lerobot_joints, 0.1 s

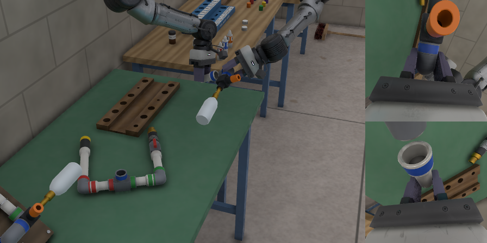R joints 44 51 -111 120 16 -75 68, 271 -256 973, 25 -18 -95, 42 -87 27, 25. L joints 41 2 -83 66 105 -43 5, 372 -202 1024, -32 -81 -49, -25 -43 87, 34. Torso joints 639. Base. Camera 1591 -951 1730, -77 36 -53, 44 90 -3
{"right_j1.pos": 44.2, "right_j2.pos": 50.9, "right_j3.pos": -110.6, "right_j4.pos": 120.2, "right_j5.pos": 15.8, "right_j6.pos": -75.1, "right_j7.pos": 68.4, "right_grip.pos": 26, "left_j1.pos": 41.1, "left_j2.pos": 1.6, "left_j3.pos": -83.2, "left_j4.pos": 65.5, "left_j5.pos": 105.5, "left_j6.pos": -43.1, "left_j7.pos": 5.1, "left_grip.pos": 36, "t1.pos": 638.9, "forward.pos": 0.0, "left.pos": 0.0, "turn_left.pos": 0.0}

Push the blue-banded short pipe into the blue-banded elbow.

{"right_j1.pos": 44.6, "right_j2.pos": 50.7, "right_j3.pos": -110.2, "right_j4.pos": 120.2, "right_j5.pos": 16.5, "right_j6.pos": -75.3, "right_j7.pos": 67.9, "right_grip.pos": 0, "left_j1.pos": 41.1, "left_j2.pos": 1.7, "left_j3.pos": -83.1, "left_j4.pos": 65.6, "left_j5.pos": 105.5, "left_j6.pos": -43.1, "left_j7.pos": 4.9, "left_grip.pos": 0, "t1.pos": 639.0, "forward.pos": 0.0, "left.pos": 0.1, "turn_left.pos": 0.0}
